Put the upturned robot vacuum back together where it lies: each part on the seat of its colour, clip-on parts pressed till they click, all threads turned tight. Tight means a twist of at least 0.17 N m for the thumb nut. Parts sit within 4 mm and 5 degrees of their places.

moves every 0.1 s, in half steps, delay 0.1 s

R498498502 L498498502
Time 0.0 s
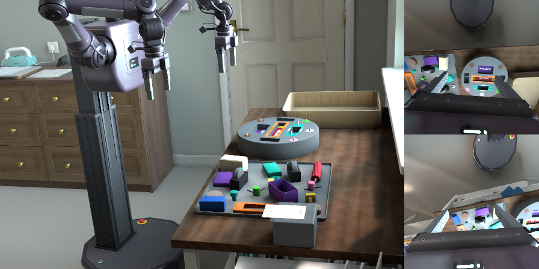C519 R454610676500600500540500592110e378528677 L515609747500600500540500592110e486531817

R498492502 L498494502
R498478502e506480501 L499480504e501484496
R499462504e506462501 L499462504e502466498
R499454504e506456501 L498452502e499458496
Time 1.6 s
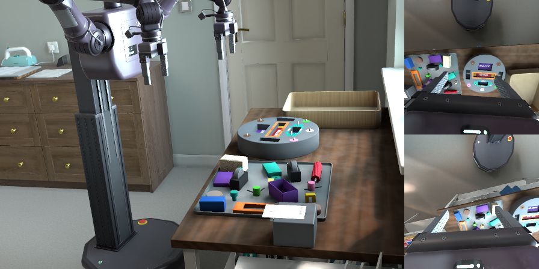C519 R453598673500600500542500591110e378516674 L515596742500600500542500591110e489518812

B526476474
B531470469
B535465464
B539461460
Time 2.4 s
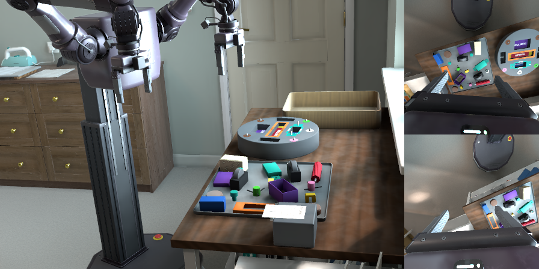C519 R439598622500600500560500580110e367516643 L515596676500600500560500580110e504518756

B546454452
B544456454
B542458456
B539462459
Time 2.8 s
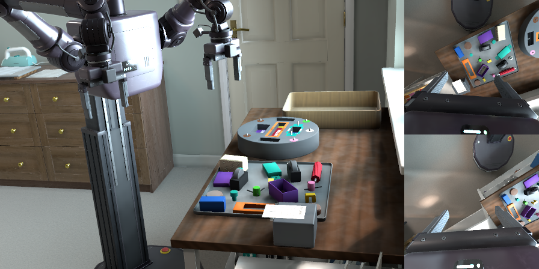C519 R424598589500600500572500570110e356516621 L507597631500600501571500570110e507518713

B535466463
B531470468
B526475474
B520481480
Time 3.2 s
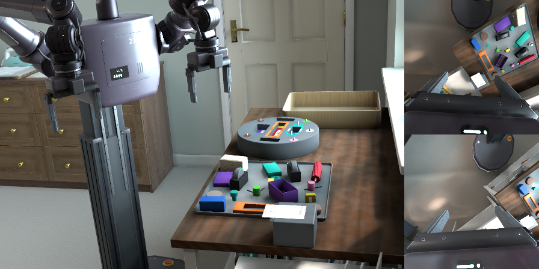C519 R409598568500600500579500562110e344516606 L497596600500600500579500562110e506518680

B513488486
B507494493
hold
hold
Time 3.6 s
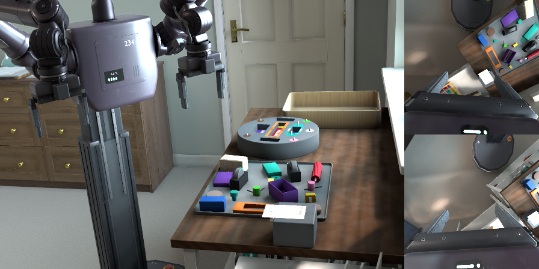C519 R404598561500600500581500559110e339516600 L492596590500600501581499559110e505518667

hold
hold
hold
hold
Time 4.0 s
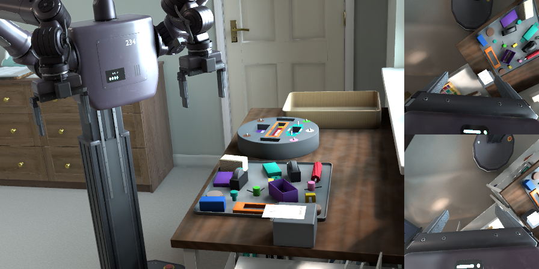C519 R404598561500600500581500559110e340516600 L493597591500600500581500559110e504518666

hold
hold
hold
hold
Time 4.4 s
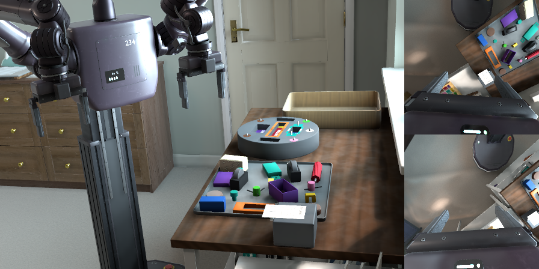C519 R404598561500600500581500559110e340516600 L493596591500600500581500559110e504518666

L503500505
L508504509500502500500
L521512522500506500500
L536518535500510500460
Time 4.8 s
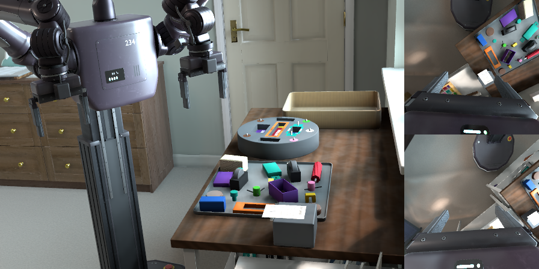C519 R404598561500600500581500559110e340516600 L495598593500600500582500557110e506519668

L551528546500514500460
L561540556500518500460
L566548559500518500500e545514546
L566552557500518500500e541516546
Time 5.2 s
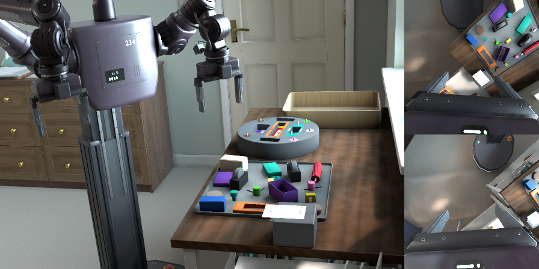C519 R404598561500600500581500559110e340516600 L506605602500600500588500548102e514521675

L564556558500518500460e540520544
L564558560500518500463
L566556559500518500500e544540544
L566556559500520500500e544546544
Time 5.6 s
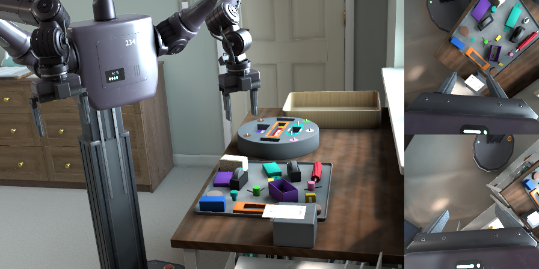C519 R404598561500600500581500559110e340516600 L520618615500600500594500535065e523525686

L566556559500520500500e540550544
L566556557500518498500e534546544
L566558557500518498500e532552544
L564556558500518500500e526548544
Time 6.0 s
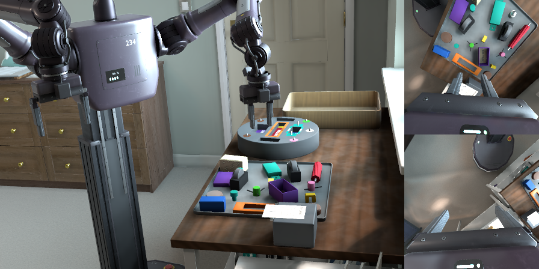C519 R405598561500600500581500559110e340516600 L537632629500600500598500519043e534538700

L564556558500518500500e521550542
L564556558500518498500e519554541
L566556557500518498500e515550540
L566556557500520500500e512550534
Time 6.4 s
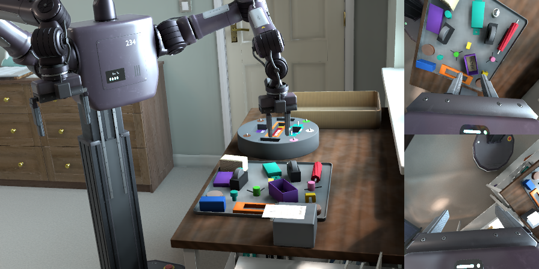C519 R405598561500600500581500559110e340516600 L550644641500600500600500506043e538547708

L564556558500520500500e508546527
L564556558500518498500e505542523
L563554556500518498500e503540524
L563554556500518500500e503538512
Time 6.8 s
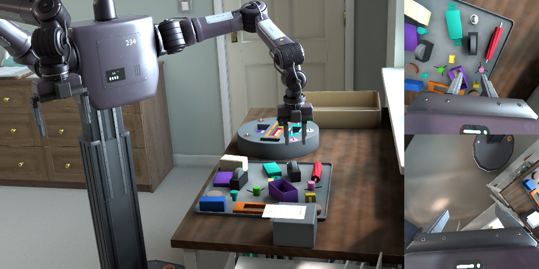C519 R405598561500600500581500559110e340516600 L565657653500600500600500492043e539557716

L563556556500518500500e502534510
L560556552500518498500e502532500
L551554546500516498500
L541552536500514498500
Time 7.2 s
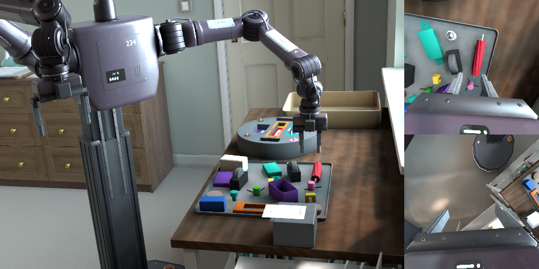C519 R405598561500600500581500559110e340516600 L580672667499600500597501477043e540567719

L524548524e502528483
L509542512500504500500
L501532506
L498520500
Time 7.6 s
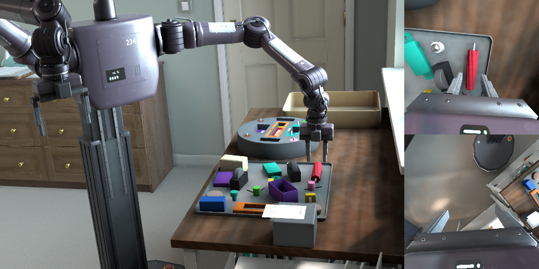C519 R405598561500600500581500559110e340516600 L584681670499600500596501472043e540571716

L498510500
L498502498
hold
hold
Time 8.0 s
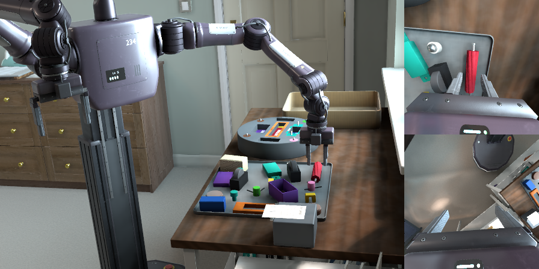C519 R405598561500600500581500559110e340516600 L584683670499600500596501472043e540572715

L498498502
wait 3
L496496501
L494496501
hold
hold
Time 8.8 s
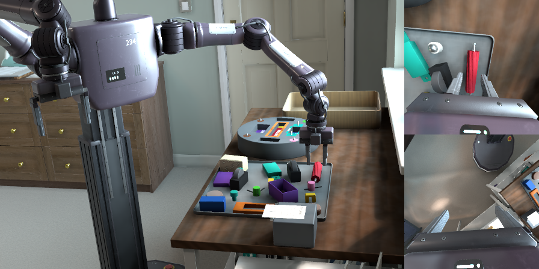C519 R405598561500600500581500559110e340516600 L583683670499600500596501472043e540572715

hold
L498506500
L496518499500500498500
L496526499
L498526500
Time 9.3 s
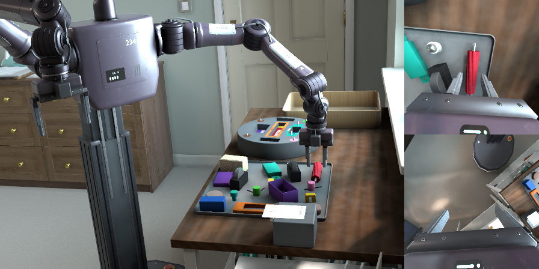C519 R405598561500600500581500559110e340516600 L583686670500600500596500472043e540574714

L498520502
L498512500
L498506500
hold
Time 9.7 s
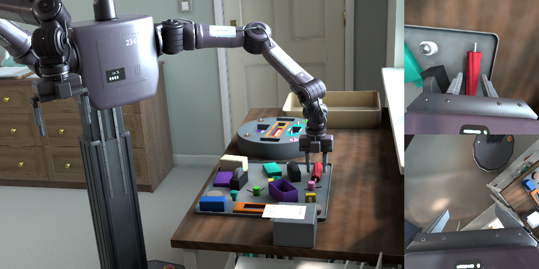C519 R405598561500600500581500559110e340516600 L583690670500600500596500472043e540576713

hold
L496496501498500500460
L498496500500500500460
L498498500500500500460
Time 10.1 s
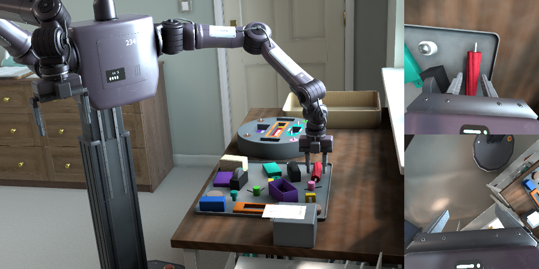C519 R405598561500600500581500559110e340516600 L583690670500600500596500473043e540576713

hold
hold
L498498500500500500468
L498496500
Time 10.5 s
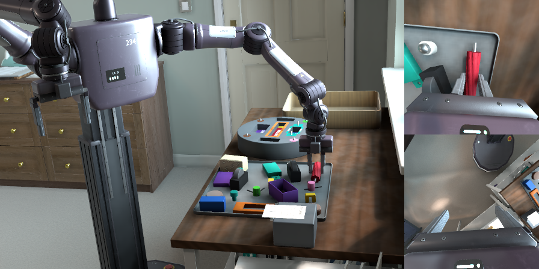C519 R405598561500600500581500559110e340516600 L583691670500600500596500472029e540576713

L498490500
L497478503
L495454507
L495430513
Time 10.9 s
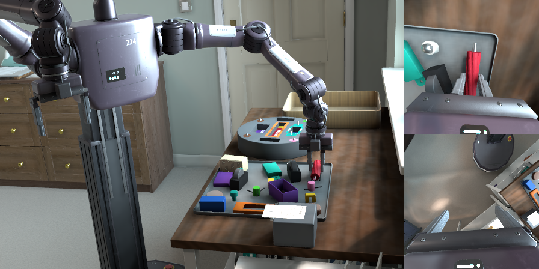C519 R405598561500600500581500559110e340516600 L583686670500600500596500472029e540573716

L491414535
L484414557500502500500
L478428576
L475448591500504500500
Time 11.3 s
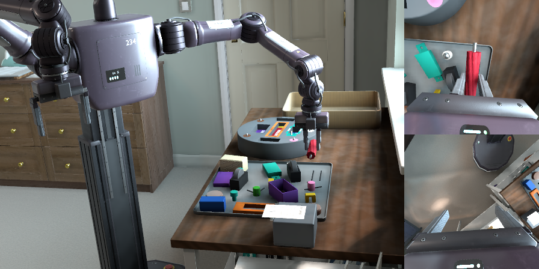C519 R405598561500600500581500559110e340516600 L581670679500600499596499472029e538568728

L474472598
L472490598500504502500
L473498600502504502500e452518570
L475498600502504500500e447522567
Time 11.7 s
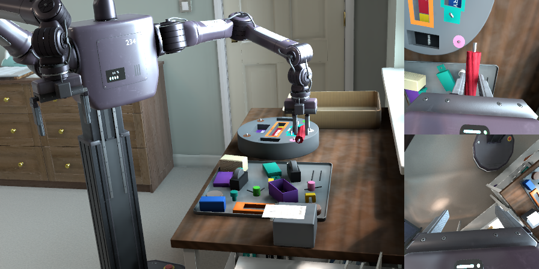C519 R405598562500600500581500559110e340516600 L574665704500600500595500469029e525571753

L472498598500504500500e444516563
L470500599500504500500e443498557
L473500600500504500500e449486548
L474500598500504500500e452478541
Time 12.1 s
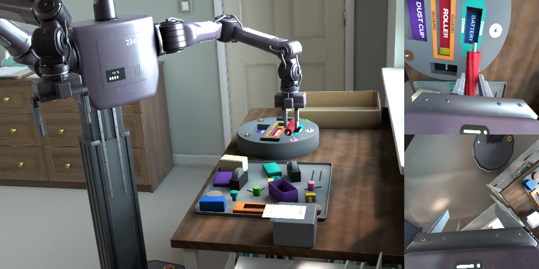C519 R405598562500600500581500559110e340516599 L569665726500600499594500465029e512571766

L474502598
L474506598502502500500
L476512589502504500500
L479516574500504500500
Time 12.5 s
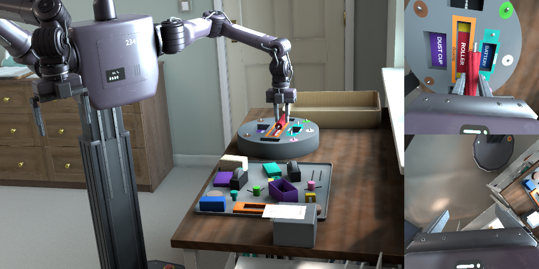C519 R405598561500600500581500559110e340516599 L564666745500600500593500464029e503568772

L484518550
L490516531
L495512513
L497508503
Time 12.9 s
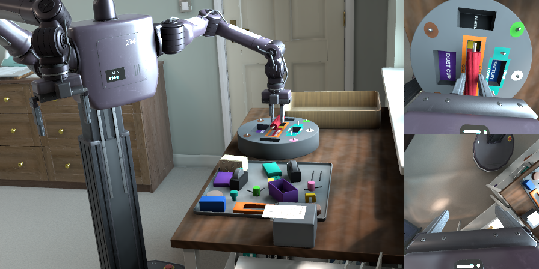C519 R405598561500600500581500559110e340516599 L561670755500600500593500462029e499567775

L498504498
L498502500
hold
hold
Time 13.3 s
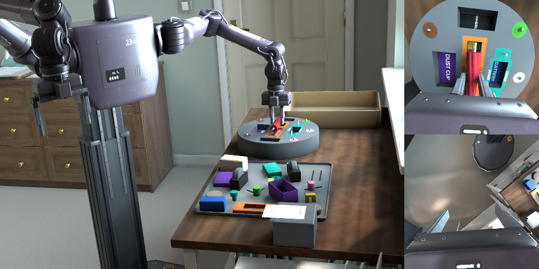C519 R405598561500600500581500559110e340516599 L561672755500600500593500462029e499567775

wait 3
L498496498
Le498510502
hold
hold
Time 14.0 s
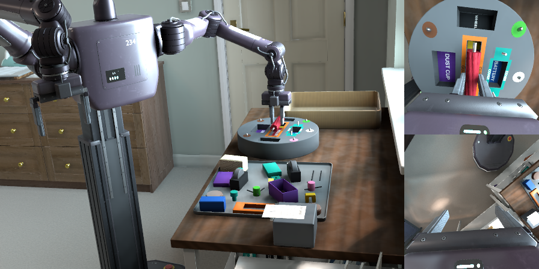C519 R405598561500600500581500559110e340516599 L561672755500600500593500462029e499568775

hold
hold
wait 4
L496504501
L496510501500502498500
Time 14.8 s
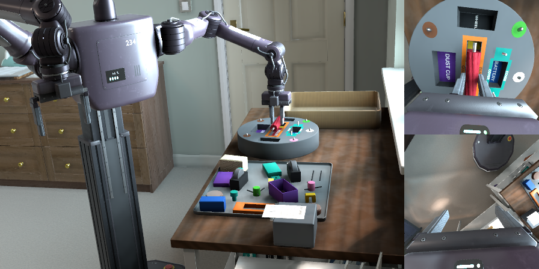C519 R405598561500600500581500559110e340516599 L561672755500600500593500462029e499568775

L498512498
L498512498
L498514500
L498514500
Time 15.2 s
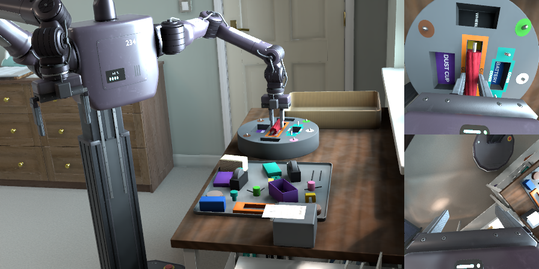C519 R405598561500600500581500559110e340516599 L561675755500600500592500462029e499569774

L498508500
hold
hold
L496498501
hold
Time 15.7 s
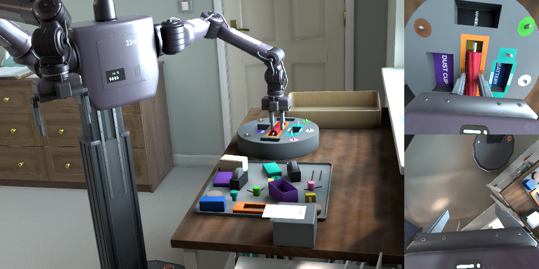C519 R405598561500600500581500559110e340516599 L561677755500600500592499462029e500569774

hold
L498498500500500500511
hold
hold
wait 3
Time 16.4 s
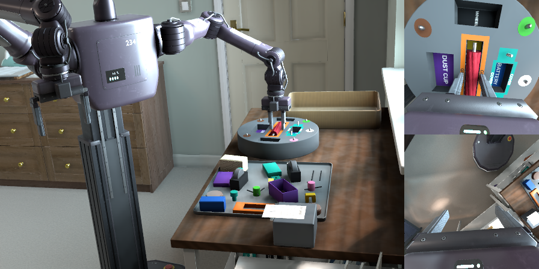C519 R405598561500600500581500559110e340516599 L561677755500600500592500462040e500569774

L498492500
L498482500
L496470493500502500500
L492458483500506500500
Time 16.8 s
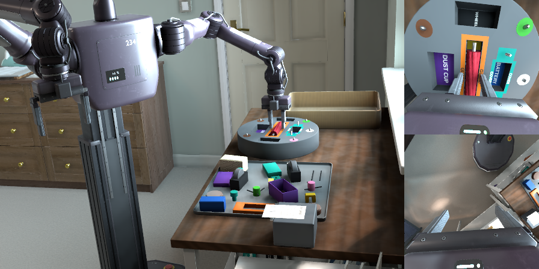C519 R405598561500600500581500559110e340516599 L561675755500600500592499462040e500569774

L490462461500514500503
L484480438500524500500
L483494420500532500500e520504489
L480498408500536500500e526510486
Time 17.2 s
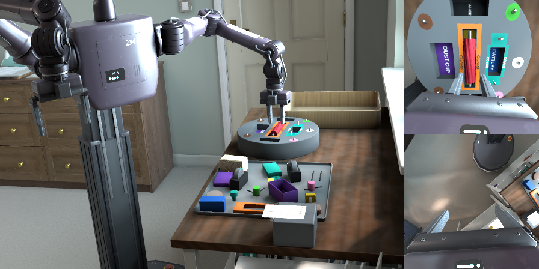C519 R405598562500600500581500559110e340516599 L559669746500600500588500452040e499567775

L479498402500536500503
L477498403500536500503
L479498402500538500503
L479500402500538500503
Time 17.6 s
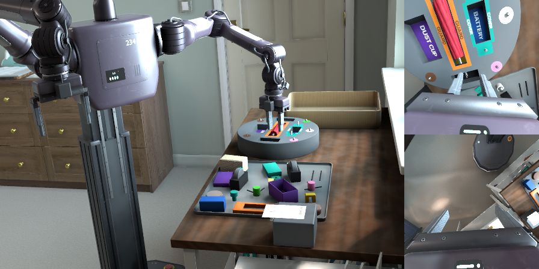C519 R405598561500600500581500559110e340516599 L555669722500600500568500427041e509568769

L479504402498538500500
L479510402498538500500
L477514403500536500500
L477520403500536500500
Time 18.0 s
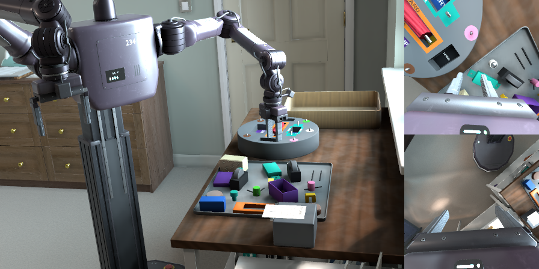C519 R405598561500600500581500559110e340516599 L551670703500600499547500412043e518568761

L479524402500538500500
L479526402500538500500
L477528403500536500500
L479528402498536498500e541512405
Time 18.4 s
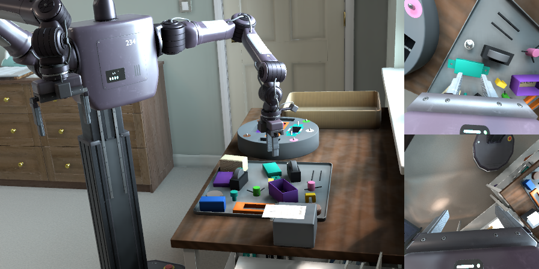C519 R405598561500600500581500559110e340516599 L547676681499600500519500402043e531571743

L480526408498536498500e533508405
L482520418500532500500
L484516438500524500500
L489512459498516500500
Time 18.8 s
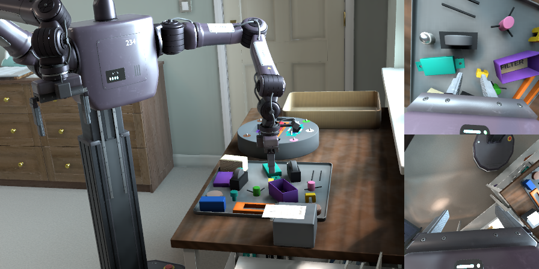C519 R405598561500600500581500559110e340516600 L543682658500600500490500401043e539574720

L494506481498508500500
hold
L500500500
hold
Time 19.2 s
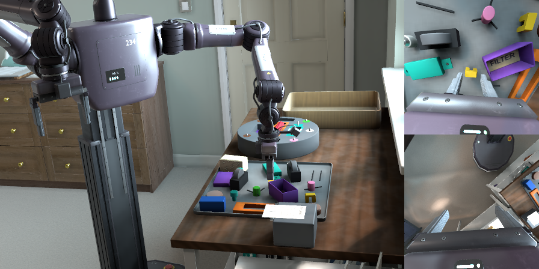C519 R405598561500600500581500559110e340516600 L542684654499600500485500401043e540575717

hold
hold
L498498502
hold
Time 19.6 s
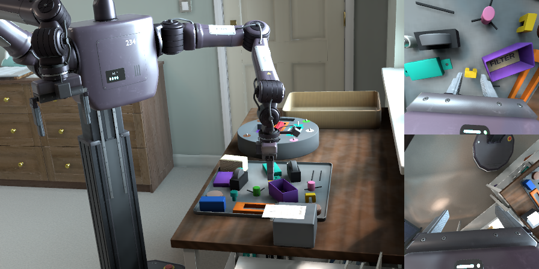C519 R405598561500600500581500559110e340516600 L542684654499600500485499401043e540575717

L499498504
hold
hold
hold
L498512502500502498500
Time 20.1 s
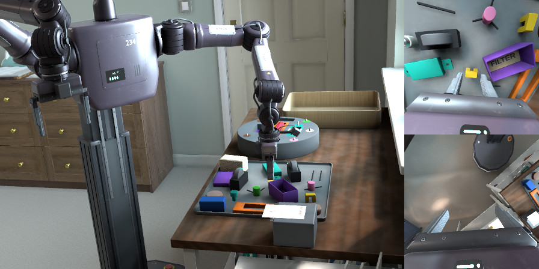C519 R405598561500600500581500559110e340516600 L542684654499600500485499401043e540575717

L499524504500504498500
L498524502
L498516502
L498508502
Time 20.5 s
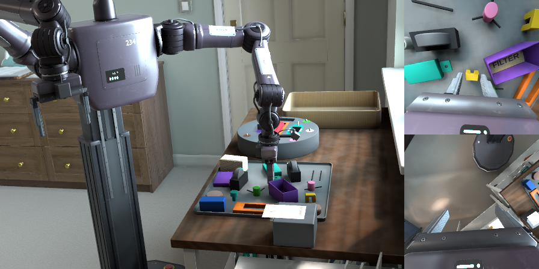C519 R405598561500600500581500559110e340516600 L542688655500600500483500401043e540576716

L498502500500500500500
hold
L498498502500500500460
L498498502500500500460
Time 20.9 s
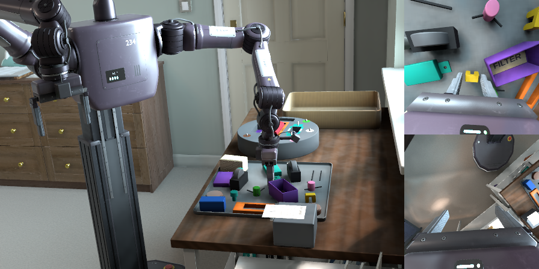C519 R405598561500600500581500559110e340516600 L542689655500600500483500401043e540577716

L498498500500500500460
hold
hold
L498498502500500500468
hold
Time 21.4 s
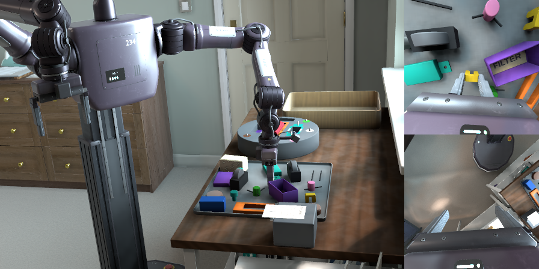C519 R405598561500600500581500559110e340516600 L542689655500600500483500401031e540577716

L499492504500498500500
L500480510500496500500
L504454526500490500500
L505430542500482500500
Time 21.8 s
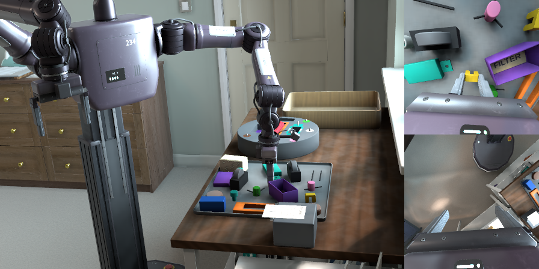C519 R405598561500600500581500559110e340516600 L542687655500600500484500401031e540576717

L509422559500474500500
L510424574500468500500
L511446578500464500500
L511470578502464500500
